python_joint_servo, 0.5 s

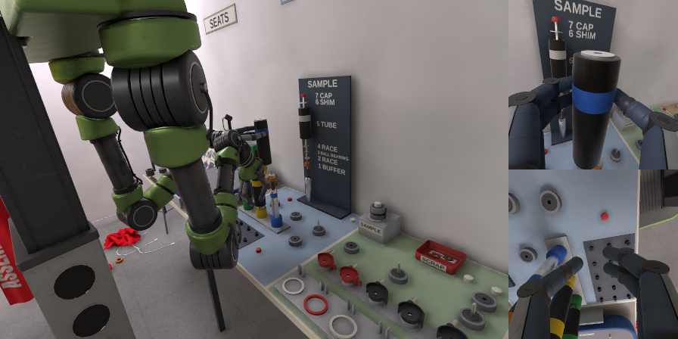R joints -40 8 118 -31 -98 -139, 449 15 186, 0 0 -100, -97 23 0, 25, tips 0 -22 146, 12 20 147, -12 20 146. L joints 4 -2 128 80 -77 37, 567 71 399, 87 -49 0, -49 -87 0, 41, tips 0 29 144, 12 -29 145, -12 -29 146. Torso joints 643. Base. Camera -128 -654 624, 62 71 -34, 72 -69 -12
right.servo_j([-0.703, 0.141, 2.060, -0.550, -1.709, -2.424])
right.gripper.move(0.025)
right.move_thumb(0.000, -0.022, 0.146)
right.move_index(0.012, 0.020, 0.147)
right.move_middle(-0.012, 0.020, 0.146)
left.servo_j([0.066, -0.027, 2.229, 1.394, -1.338, 0.651])
left.gripper.move(0.041)
left.move_thumb(0.000, 0.029, 0.144)
left.move_index(0.012, -0.029, 0.145)
left.move_middle(-0.012, -0.029, 0.146)
torso.move(0.643)
base.move(0.000, 0.000, 0.000)

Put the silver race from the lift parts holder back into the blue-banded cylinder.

right.servo_j([-0.725, -0.076, 1.972, -0.582, -1.493, -2.201])
right.move_thumb(0.000, -0.022, 0.145)
right.move_middle(-0.012, 0.020, 0.147)
left.servo_j([-0.019, -0.057, 2.207, 1.359, -1.263, 0.611])
left.gripper.move(0.027)
left.move_thumb(0.000, -0.009, 0.126)
left.move_index(0.012, 0.002, 0.134)
left.move_middle(-0.012, 0.003, 0.134)
